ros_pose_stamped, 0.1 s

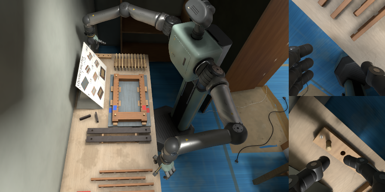R 533 -614 83, -8 -3 -100, -90 -43 9, 20, tips 0 -20 145, 23 100 131, 0 18 146, -23 103 129. L 455 504 135, 0 -1 -100, 36 -93 0, 72, tips 0 46 145, 23 -44 147, 0 -44 146, -23 -44 147. Base. Camera 778 745 1289, -30 -51 -81, -91 40 9
right_pose: {position: {x: 0.5326, y: -0.6141, z: 0.0832}, orientation: {x: 0.845, y: -0.533, z: -0.027, w: 0.035}}
right_gripper: {position: 0.0198}
right_thumb: {thumb_x: 0.0000, thumb_y: -0.0199, thumb_z: 0.1449}
right_index: {index_x: 0.0230, index_y: 0.1005, index_z: 0.1311}
right_middle: {middle_x: 0.0000, middle_y: 0.0177, middle_z: 0.1462}
right_ring: {ring_x: -0.0230, ring_y: 0.1025, ring_z: 0.1293}
left_pose: {position: {x: 0.4549, y: 0.5037, z: 0.1355}, orientation: {x: 0.983, y: 0.185, z: -0.003, w: 0.002}}
left_gripper: {position: 0.0723}
left_thumb: {thumb_x: 0.0000, thumb_y: 0.0464, thumb_z: 0.1448}
left_index: {index_x: 0.0230, index_y: -0.0439, index_z: 0.1467}
left_middle: {middle_x: 0.0000, middle_y: -0.0435, middle_z: 0.1465}
left_ring: {ring_x: -0.0230, ring_y: -0.0442, ring_z: 0.1467}
base: {forward: 0.0000, left: 0.0000, turn_left: 0.000}

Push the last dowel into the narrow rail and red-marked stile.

right_pose: {position: {x: 0.5455, y: -0.6184, z: 0.0724}, orientation: {x: 0.839, y: -0.543, z: -0.019, w: 0.036}}
right_gripper: {position: 0.0194}
right_thumb: {thumb_x: 0.0000, thumb_y: -0.0198, thumb_z: 0.1451}
right_index: {index_x: 0.0230, index_y: 0.1030, index_z: 0.1287}
right_middle: {middle_x: 0.0000, middle_y: 0.0184, middle_z: 0.1463}
right_ring: {ring_x: -0.0230, ring_y: 0.1020, ring_z: 0.1298}
left_pose: {position: {x: 0.4544, y: 0.5042, z: 0.1355}, orientation: {x: 0.983, y: 0.185, z: -0.002, w: 0.003}}
left_gripper: {position: 0.0722}
left_thumb: {thumb_x: 0.0000, thumb_y: 0.0469, thumb_z: 0.1448}
left_index: {index_x: 0.0230, index_y: -0.0446, index_z: 0.1466}
left_middle: {middle_x: 0.0000, middle_y: -0.0439, middle_z: 0.1465}
left_ring: {ring_x: -0.0230, ring_y: -0.0453, ring_z: 0.1466}
base: {forward: 0.0000, left: 0.0001, turn_left: 0.000}
